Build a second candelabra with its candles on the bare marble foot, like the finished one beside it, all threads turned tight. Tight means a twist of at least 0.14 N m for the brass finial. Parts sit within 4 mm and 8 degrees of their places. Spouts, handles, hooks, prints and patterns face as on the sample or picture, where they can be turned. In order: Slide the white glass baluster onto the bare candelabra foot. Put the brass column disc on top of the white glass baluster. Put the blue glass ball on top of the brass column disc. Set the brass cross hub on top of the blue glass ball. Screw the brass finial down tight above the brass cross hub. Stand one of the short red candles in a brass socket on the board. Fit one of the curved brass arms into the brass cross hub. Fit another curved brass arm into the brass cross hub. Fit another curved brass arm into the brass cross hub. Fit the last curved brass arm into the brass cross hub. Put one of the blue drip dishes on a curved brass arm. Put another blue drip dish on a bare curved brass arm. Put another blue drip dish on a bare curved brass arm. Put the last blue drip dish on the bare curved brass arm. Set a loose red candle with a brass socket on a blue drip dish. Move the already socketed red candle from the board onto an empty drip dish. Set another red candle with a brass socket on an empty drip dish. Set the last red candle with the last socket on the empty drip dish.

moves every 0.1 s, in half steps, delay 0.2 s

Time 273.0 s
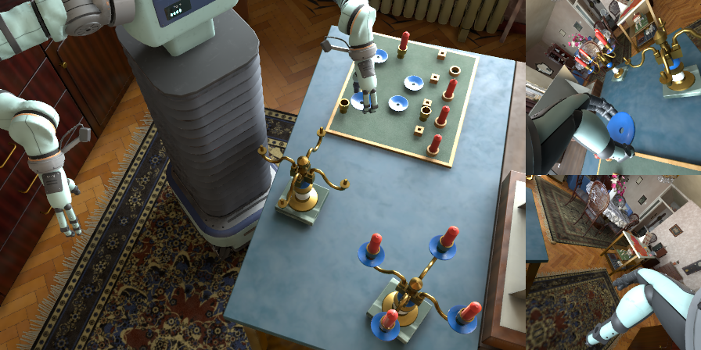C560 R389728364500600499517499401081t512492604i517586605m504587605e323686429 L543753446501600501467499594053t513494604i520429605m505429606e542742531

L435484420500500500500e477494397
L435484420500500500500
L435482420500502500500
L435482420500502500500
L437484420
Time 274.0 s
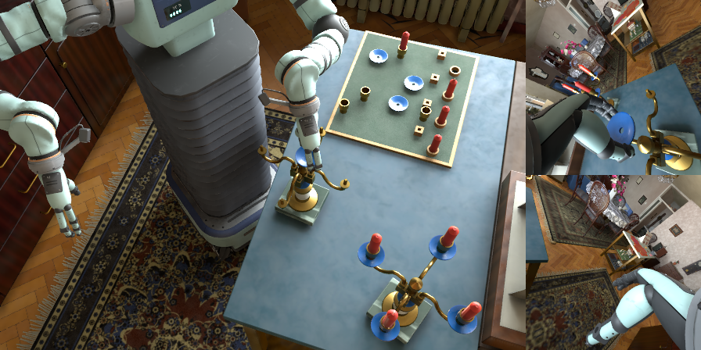C560 R389729364500600499517499401081t512492604i517586605m504587605e322686429 L506744399502600504469496595053t513494604i520429605m505429606e525728480

L459528444e473454457
L479536472e477488480
L493532493
hold
hold
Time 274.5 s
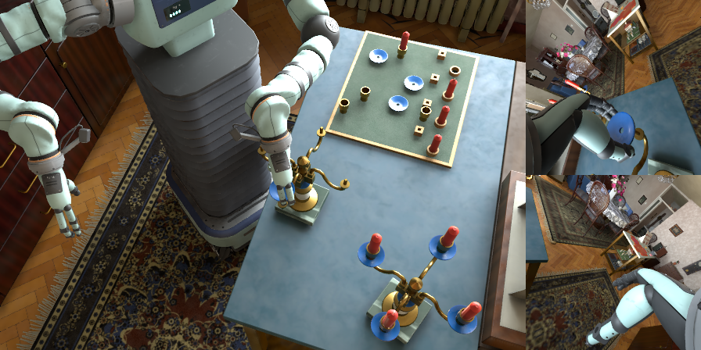C560 R389729364500600500517500401081t512492604i517586605m504587605e322686429 L495750384502600505470496595053t513494604i520429605m505429606e520719471

L502502502
hold
hold
L500510502500500498500
L500516500
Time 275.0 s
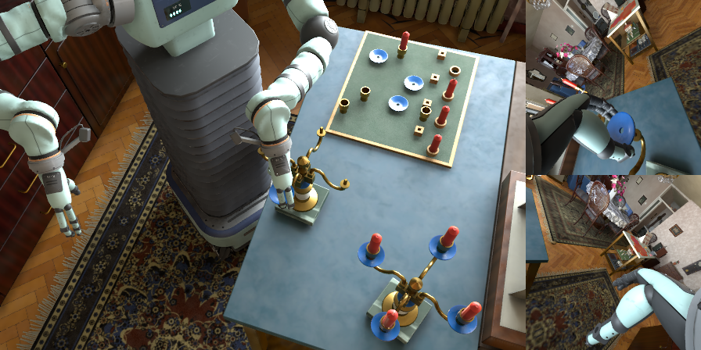C560 R389729364500600499517499401081t512492604i517586605m504587605e322686429 L495751384502600505470496595053t513494604i520429605m505429606e519719471

L500518500500500498500
L500520500
L502518502500500498500
L501514504
L501516504
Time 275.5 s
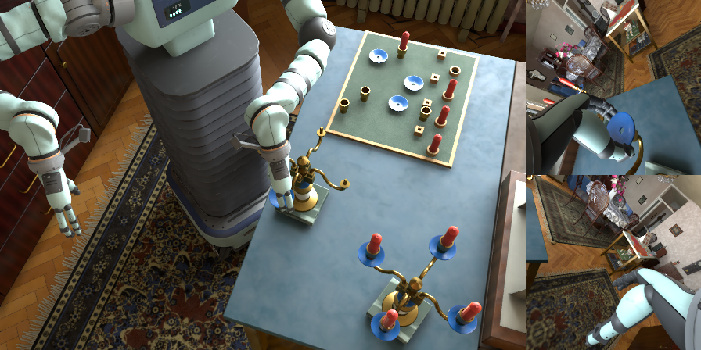C560 R389729364500600499517499401081t512492604i517586605m504587605e322686429 L495755383504600505470496595053t513494604i520429605m505429606e518721471

L502520502
L502520502
L501518504
L499512504
hold
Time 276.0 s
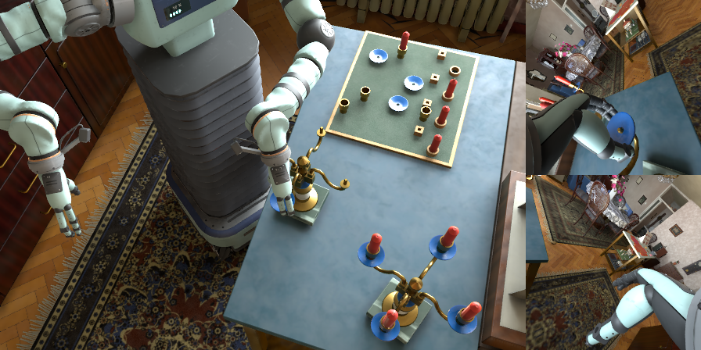C560 R389729364500600499517499401081t512492604i517586605m504587605e322686429 L495760383504600505470496595053t513494604i520429605m505429606e517722472

hold
hold
L502500502t500498500i500501500m500501500
Lt501500500i500501500m500501500
Lt500501500i500499500m500499500
Lt500502500i500498500m500498500
